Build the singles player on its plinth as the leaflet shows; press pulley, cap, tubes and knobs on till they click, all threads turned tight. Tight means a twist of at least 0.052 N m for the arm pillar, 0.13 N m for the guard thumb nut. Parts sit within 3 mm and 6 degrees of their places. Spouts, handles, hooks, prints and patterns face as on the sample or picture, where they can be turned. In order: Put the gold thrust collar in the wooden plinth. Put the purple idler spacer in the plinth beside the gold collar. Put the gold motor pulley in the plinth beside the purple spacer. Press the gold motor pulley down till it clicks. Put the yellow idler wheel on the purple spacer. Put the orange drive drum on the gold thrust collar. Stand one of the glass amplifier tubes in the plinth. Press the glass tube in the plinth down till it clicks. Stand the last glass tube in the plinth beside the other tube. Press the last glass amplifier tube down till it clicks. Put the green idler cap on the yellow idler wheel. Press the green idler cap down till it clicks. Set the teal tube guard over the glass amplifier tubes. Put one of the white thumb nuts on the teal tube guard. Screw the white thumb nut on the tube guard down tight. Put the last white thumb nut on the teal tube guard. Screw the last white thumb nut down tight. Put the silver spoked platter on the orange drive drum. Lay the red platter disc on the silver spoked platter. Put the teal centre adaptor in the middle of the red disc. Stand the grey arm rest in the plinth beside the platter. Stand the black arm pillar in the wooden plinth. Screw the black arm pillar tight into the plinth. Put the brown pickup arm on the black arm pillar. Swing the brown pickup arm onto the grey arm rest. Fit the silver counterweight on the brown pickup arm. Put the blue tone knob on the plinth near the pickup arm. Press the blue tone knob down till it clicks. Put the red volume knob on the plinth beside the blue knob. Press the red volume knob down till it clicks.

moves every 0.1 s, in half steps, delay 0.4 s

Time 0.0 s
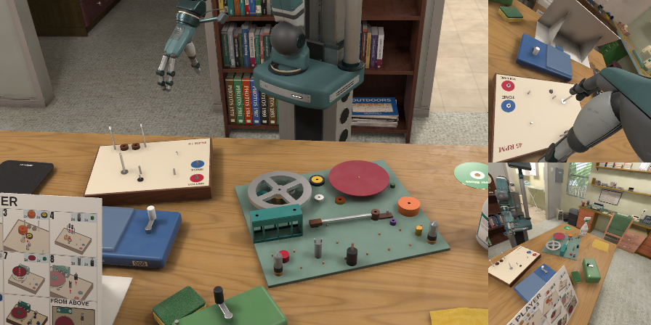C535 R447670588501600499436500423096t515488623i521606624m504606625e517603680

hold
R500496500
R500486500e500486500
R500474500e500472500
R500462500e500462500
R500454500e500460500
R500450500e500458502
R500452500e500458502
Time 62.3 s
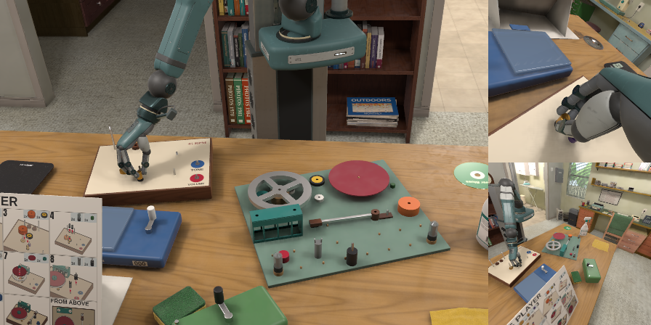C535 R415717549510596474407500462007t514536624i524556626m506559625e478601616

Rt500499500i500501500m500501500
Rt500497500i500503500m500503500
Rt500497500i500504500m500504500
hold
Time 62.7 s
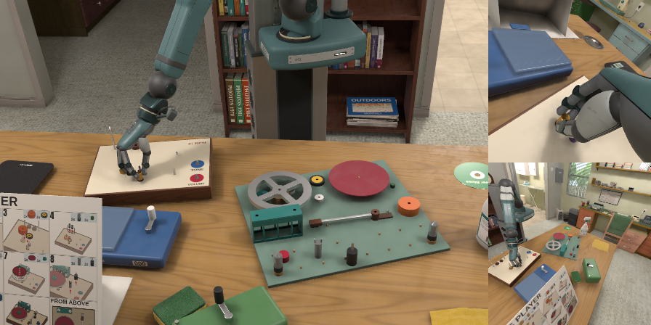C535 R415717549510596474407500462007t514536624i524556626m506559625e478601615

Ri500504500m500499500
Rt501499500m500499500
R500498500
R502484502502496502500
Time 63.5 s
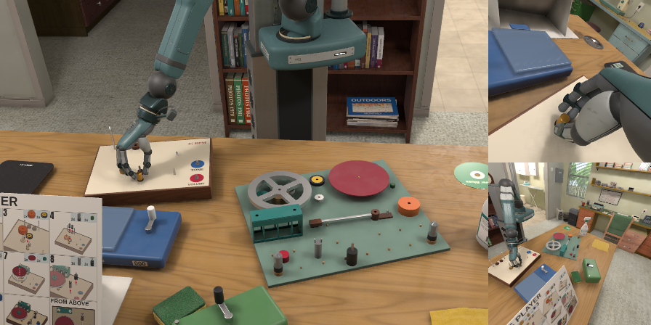C535 R415717549510596474407500462016t515532624i524563626m506562625e478601615

R511488514517472513500
R513490514518474511500
R513492512516476509500
R508504509512482508500
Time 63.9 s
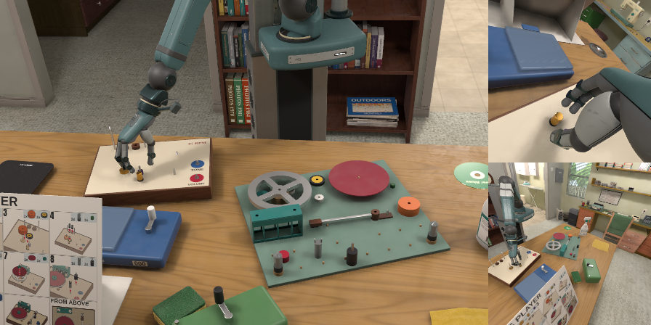C535 R417712551507598484413499450041t515519624i524575626m506575625e480597617

R505514505507490505500
R502512502
R502508500
R502512502500500500500
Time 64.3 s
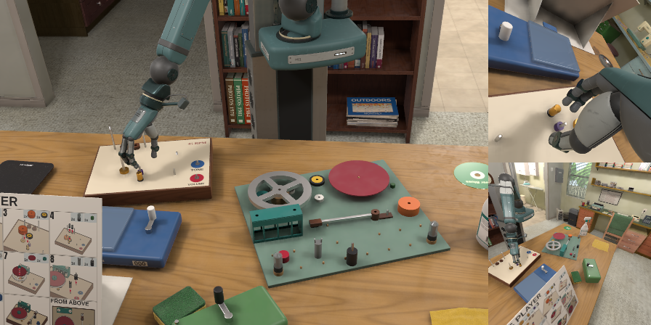C535 R419710555501600497424499435044t515517624i523577626m506577625e482594619

R502520502
R501526504
R503532505
R504542507i501501500
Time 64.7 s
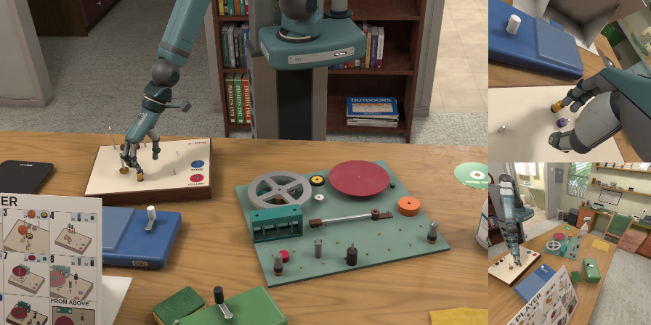C535 R419713555500600499426499433044t515517624i523577626m506577625e481595618

R506548509
R506548511
Ri501502502
Ri501502503
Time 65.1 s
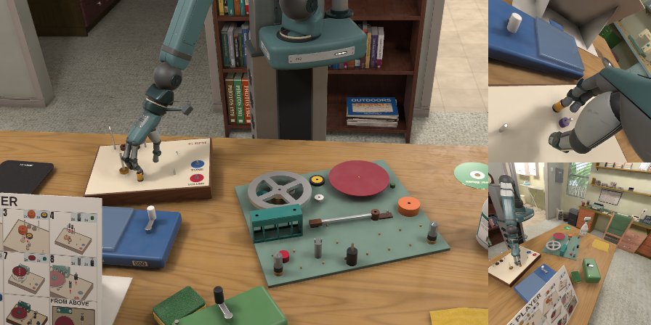C535 R419715555497600496426496433044t515517624i523575624m506577625e480596617

hold
R504542509
R501526506i501503503
R498506502
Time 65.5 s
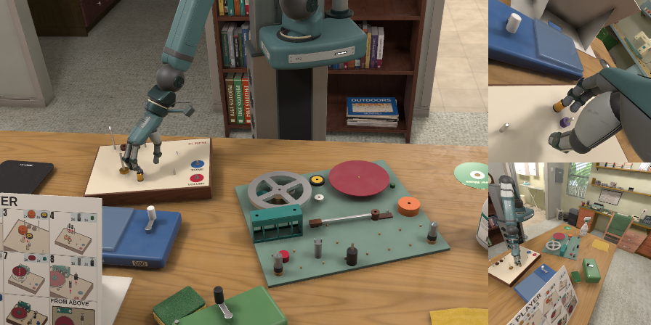C535 R419715555496600494426493433044t515517624i523575623m506577625e480597617

R498484500
R495466495507498494500t500506500i501494500m500495500
R480478473504496497500t500512500i500489499m500489500
R471512459504496499500t500512500i500488499m501489500
R479538466t500506500i500494499m501494500
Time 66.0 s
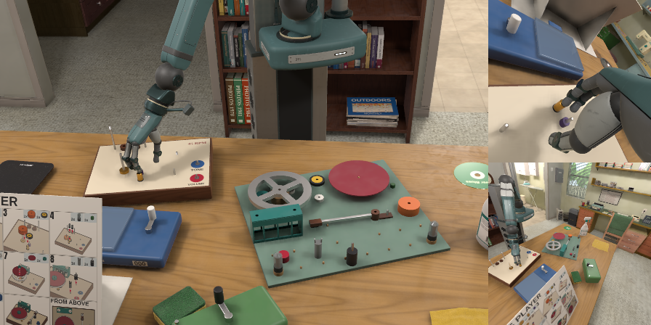C535 R419714555498600496426496433044t515517624i523575626m506577625e481596618

R491540486t501505498i499493498m500498499
R498522500t500503500i500497500m500497500
R500508500t501507498i499496499m500497499
R502502500500500500500t501515496i499493498m500493498
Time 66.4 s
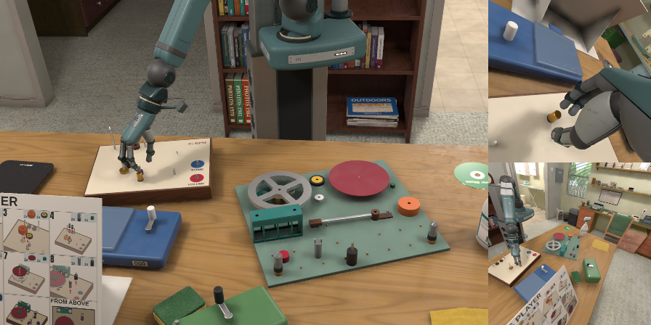C535 R416712550500600500427500431026t515527624i524567626m506568625e480598616

R502500500t500502500i500498500m500499500
Rt501508498i500496499m499496499
Rt501511496i499494498m499496498
Rt501509497i499496499m500497499
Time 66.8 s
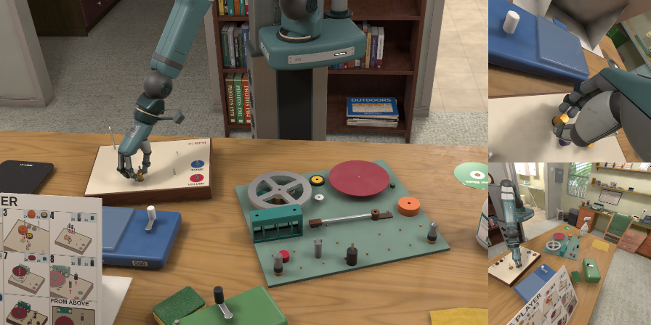C535 R415717548500600500428500431016t515532624i524562625m507564625e478602614

Rt500506498m500499500
Rt500501500i500499500m500501501
Rt500499500m500501501
Ri500500501
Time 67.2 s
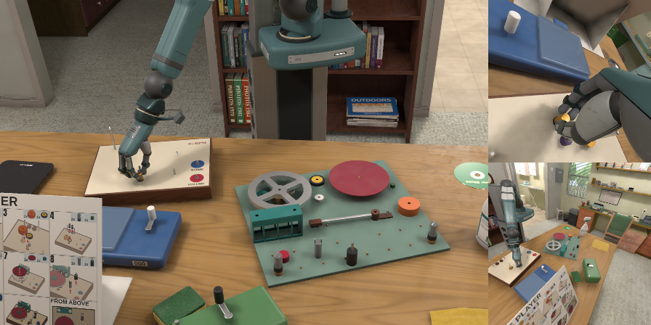C535 R415717548500600500428500431008t516536623i524558624m506559623e478602614

R500500500t500501500
hold
Ri500499499
Ri500498499
hold
Ri500499500
R500498500
R500494500
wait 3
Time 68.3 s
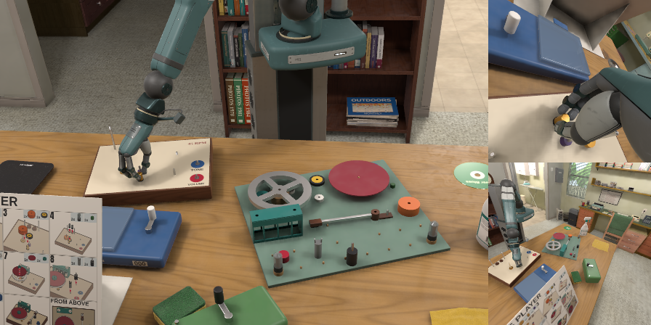C535 R415717548500600500428500431010t515534624i524558625m506560624e478602614

Rt500501500
Rt500499500i500501500
R502486500t500498500i500502500m500501500
R506464499
R522452500500498500500t500495500i500507500m500504500
R547454501500494500500t500483501i500518500m500517501
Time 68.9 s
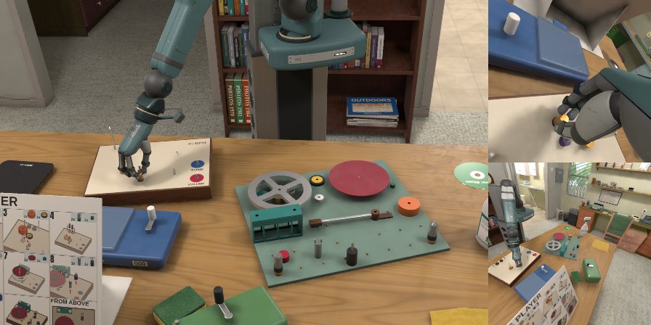C535 R415717548500600500428500431010t515534624i524558625m506560624e478602614

R573468499500490500500i500517500
R598490499500486500500
R610506498500484500500t500495500
R612510498502484500500m500502500
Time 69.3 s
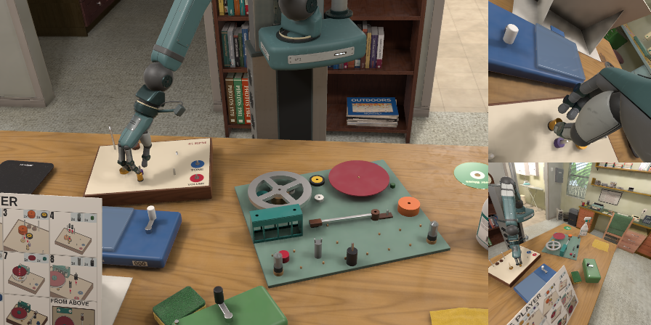C535 R417710548500600500428500430015t515532624i524561625m506562624e481597616

R612508498502482498500
R616510497500482498500
R615510495500480500500
R613510495500480500500
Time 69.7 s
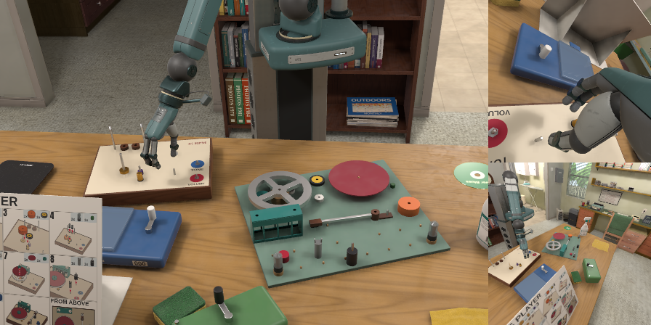C535 R437707548499600500435499424047t515516625i524578625m506578625e491589617

R616510497500480498500
R616510497502478498500
R617508495502476500500
R615508495500476500500
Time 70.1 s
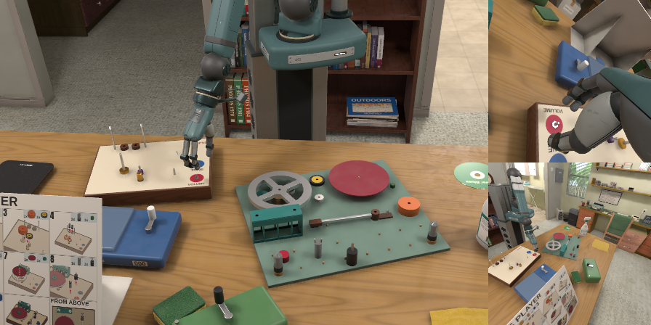C535 R460709548499600500446499416048t515516625i524578625m506579625e500584617

R618510497500476498500
R618510497500474498500
R618510497500474500500
R618510497500474498500
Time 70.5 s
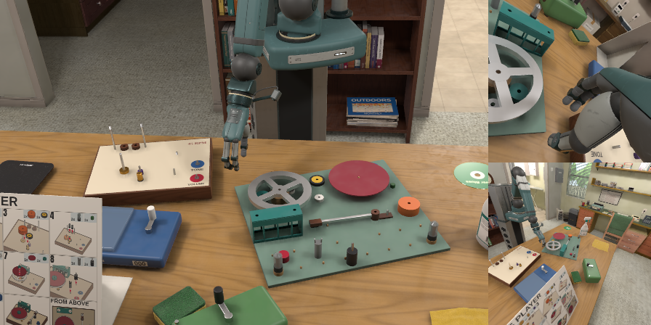C535 R487711548499600500463500407048t515516625i524578625m506579625e512581615

R616512497500474498500
R612512498500474500500
R587520499502480500500
R553532500502488500500
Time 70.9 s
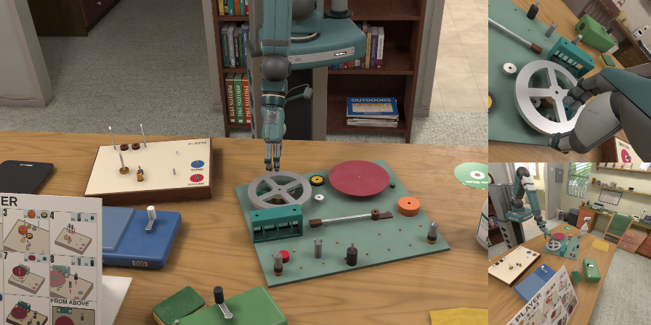C535 R509713548499600500479500402048t515516625i524578625m506579625e519581613

R524530499
R510516498
hold
hold
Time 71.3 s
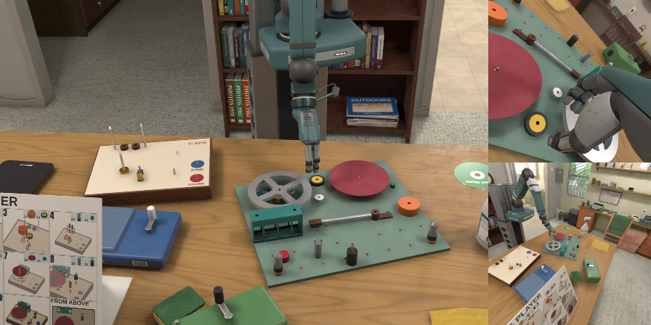C535 R530716548499600500497500400048t515516625i524578625m506579625e528582610

hold
R498514502
R498528502
R498532500
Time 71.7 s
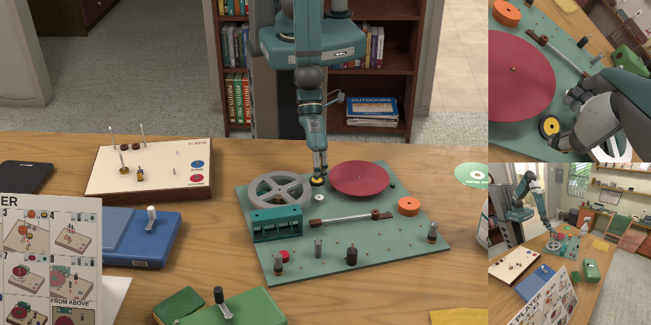C535 R533720548500600501500501400048t515516625i524578625m506579625e530585607

R498530500
R500524502
R500520502
R500512500
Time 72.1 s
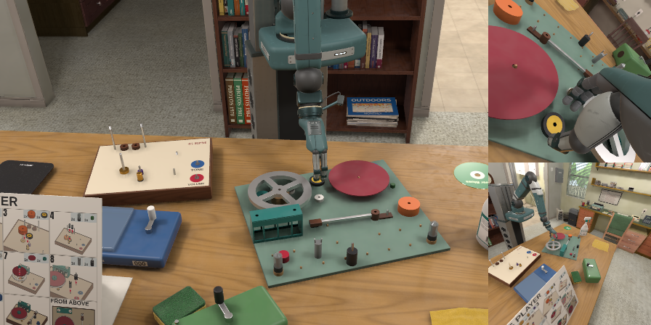C535 R533723548500600500500500400048t515516625i524578625m506579625e530587604

hold
hold
Rt500506500i500495500m500495500
hold
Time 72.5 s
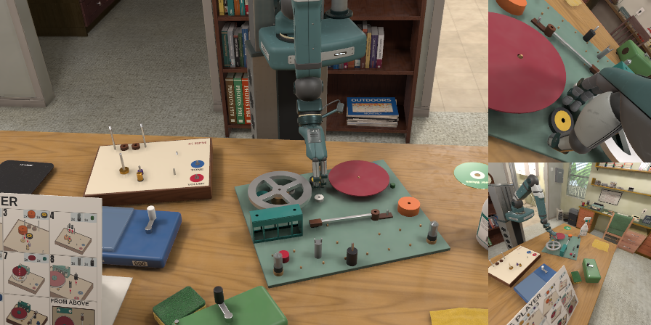C535 R533729548500600501499501400048t515516625i524578625m506579625e529591600

hold
Rt500505500i500495500m500495500
Rt500505500m500495500
Ri500495500m500495500
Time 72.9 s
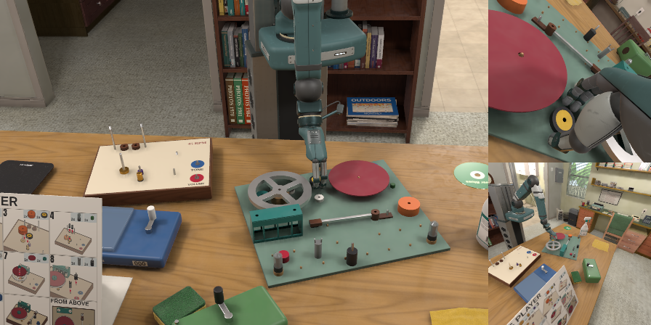C535 R533729548500600500499500400043t515518625i524576625m506576625e529591600

Rt500500499i500495500m500501500
Rt500504499i500499500m500499499
Rt500509498i500499499m500497499
Rt501511498i499498499m500496499
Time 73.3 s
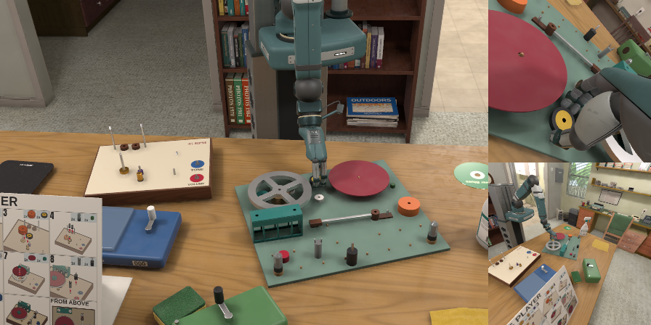C535 R533729548500600501499501400035t515521625i524570625m506572626e529591600

Rt501508499i499499500
Rt500506499i499498500
hold
hold
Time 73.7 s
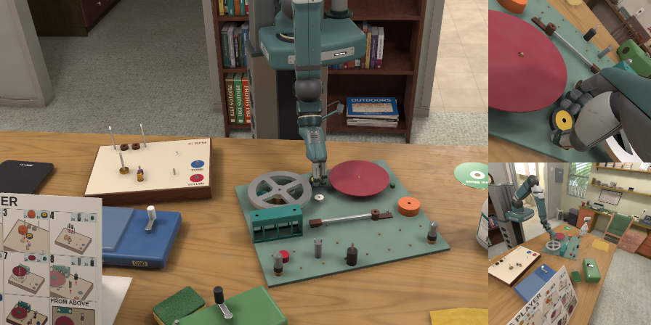C535 R533729548500600500499500400034t515521624i524570625m506572625e529591600

R498478500
R494454501500502500500
R482442502500504500500
R466444503500508500500
R437454502500516500500
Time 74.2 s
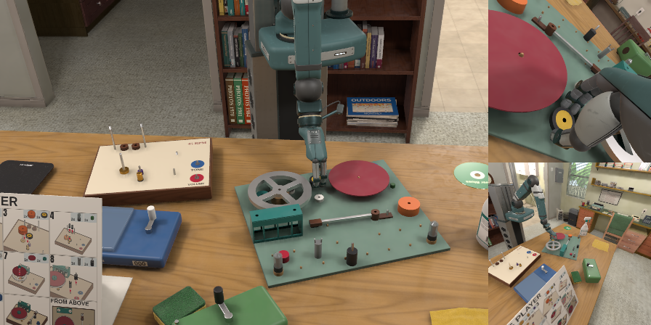C535 R533729548500600500499500400034t515522624i523570625m506572625e529591600

R413468505500522500500
R397480506500526500500
R389488508500526500500t500507499i500497499
R387490506500526502500t500508499
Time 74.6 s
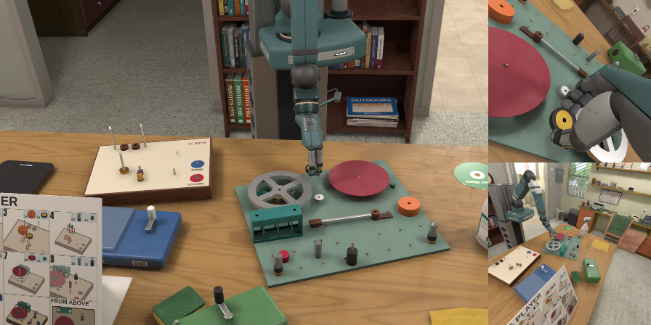C535 R529718548500600500496500400034t515522624i523570625m506572625e528583609

R387490506500526500500t500509499i500496499m500496499
R387490508500526500500
R385490509500524502500m500495499
R385490509500524502500
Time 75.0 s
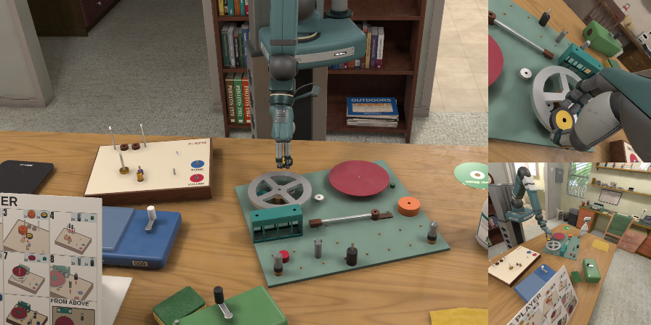C535 R509713550500600500478500402034t515522624i523570625m506572625e519580614

R385490509500524502500
R385490509500522502500
R388490510500522502500
R388490510500520500500
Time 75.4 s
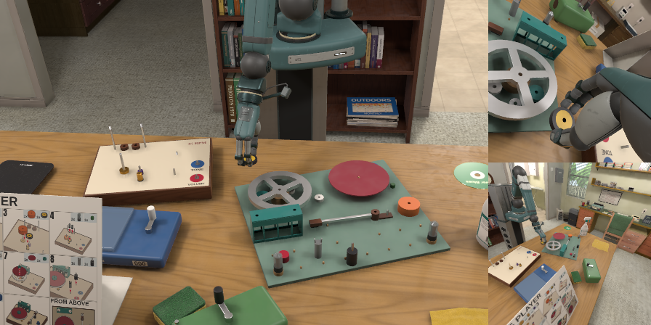C535 R486711551501600500460500408034t515522625i524570625m506572625e510580616

R387490508500520502500
R387490508500518502500
R388488510498518502500
R390490510498518502500
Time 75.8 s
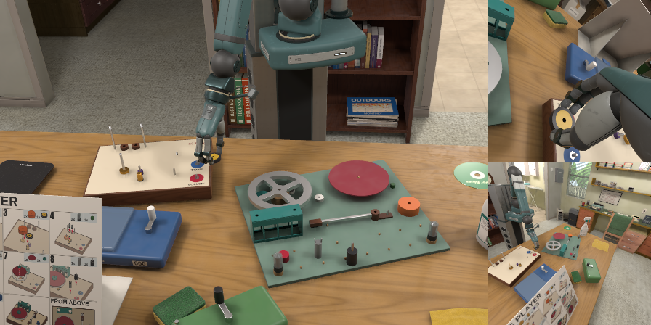C535 R462709552501600500445501416034t515522625i524570625m506572625e501582618

R392492510500516500500
R400502510500514500500
R414514509500512502500
R446528507
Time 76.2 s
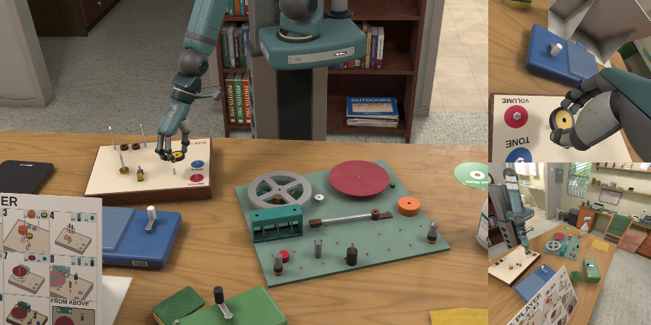C535 R438706553500600500434500425034t515522625i524570625m506572625e492586620

R476536503
R494524501t501507499i500497500m500496499
Rt500506499i500498500
R500500502
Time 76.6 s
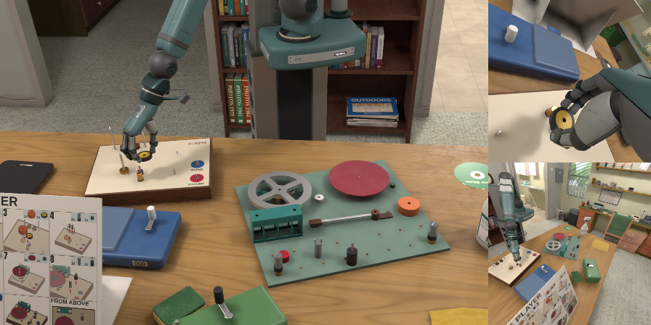C535 R417707555501600500426501433034t515522625i524570625m506572625e482593620

Rt500506499
hold
hold
R500500500
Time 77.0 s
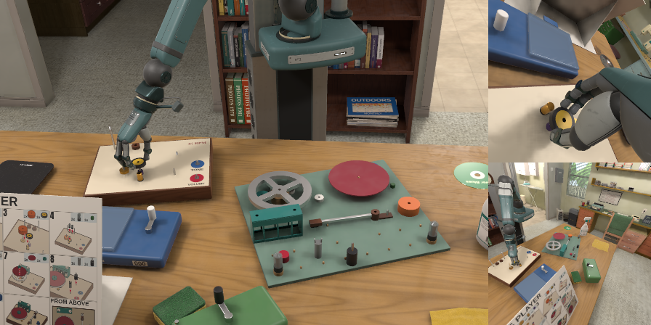C535 R414712555500600500426500433034t515522625i524570625m506572625e480597618

hold
R500502500
R500508500
R500514500
R500522500
R500524500
R500516500
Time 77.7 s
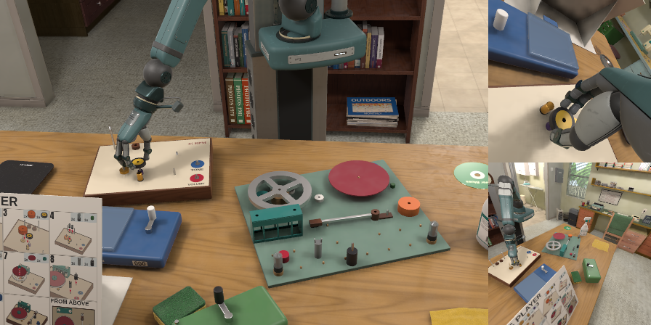C535 R414712555500600500426500433034t515522625i524570625m506572625e479597618

hold
R500500500
hold
Rt500505499m500497499
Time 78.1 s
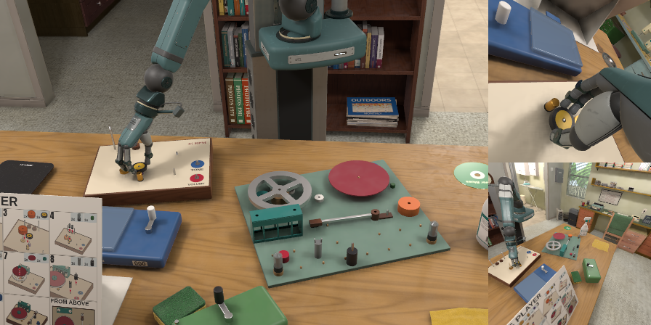C535 R414717555500600500426500433034t515522625i524570625m506572625e478600617

Rt500502500i500499500m500499500
Rt500499500i500501500m500501500
Rt500497500i500504500m500503500
Rt500496500i500505500m500505500
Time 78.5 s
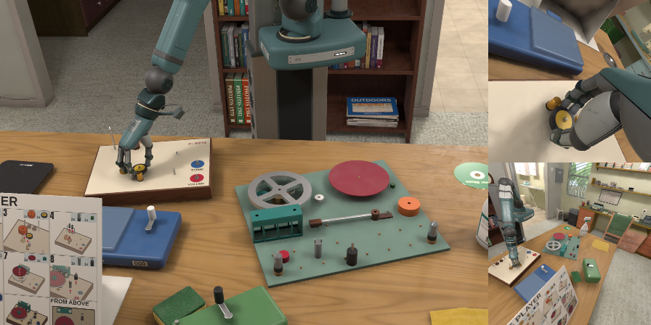C535 R414717555500600500426500433034t515521625i524570625m506572625e478600617

hold
Rm500501500
Rt500500499
R500496500
R504478499t500501500
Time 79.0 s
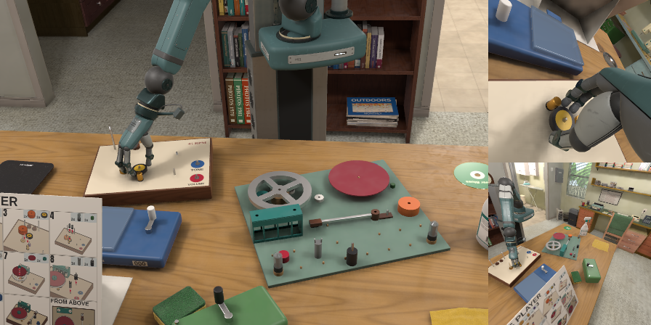C535 R414717555500600500426500433042t515518625i524574626m506576626e478600617

R512458498t500494500i500506500m500506500
R533454491500496500500t500492500i499509500m500508500
R556462487500492500500
R582480479500486500500
R599496476500484500500i500501500
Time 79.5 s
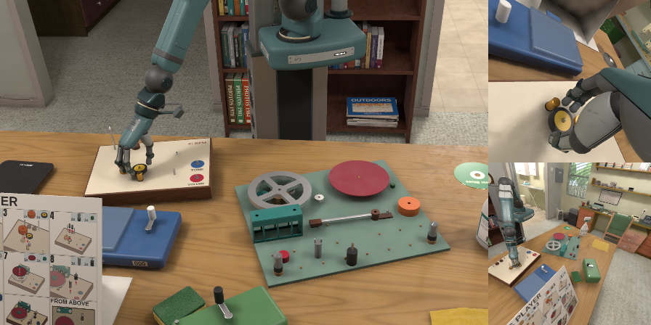C535 R414715555500600500426500433043t515518624i524575626m506576626e479598617

R607506472500482500500
R609506472500480500500
R609506472502480498500
R607506472502480498500
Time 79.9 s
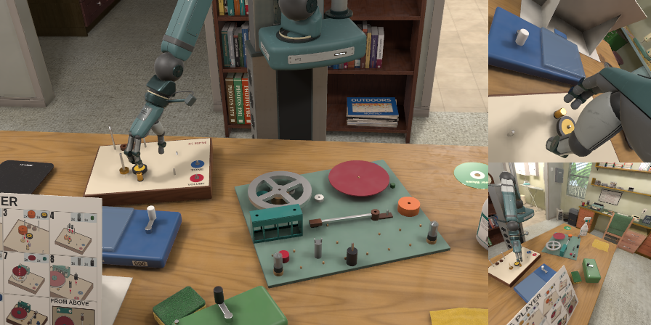C535 R426707553500600500430500429058t515510624i523584626m506583626e486591619

R609506472500480500500
R609506472500478500500
R609506472500478498500
R611508474500478498500
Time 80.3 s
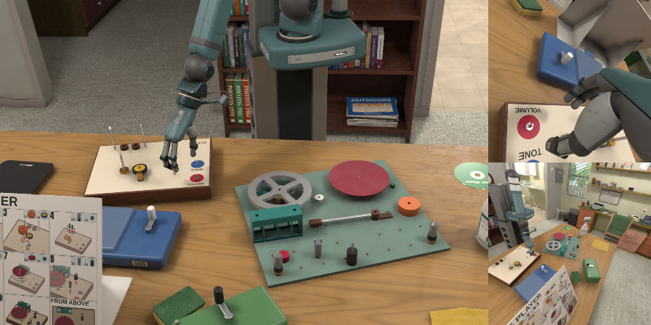C535 R451709547500600500442500418059t515510624i524584626m506584626e497586615

R611506472500478498500
R609506472500478500500
R609506472500476500500
R611506474500476500500
